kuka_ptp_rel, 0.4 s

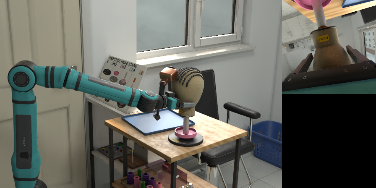R joints 26 -3 111 -80 -32 73, 776 -217 206, 98 10 -18, -10 100 2, 110. Camera -309 -1720 817, 47 83 -30, 87 -49 0

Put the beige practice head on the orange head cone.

PTP_REL {A1 2.64, A2 -3.55, A3 3.27, A4 -4.32, A5 -2.02, A6 3.04}
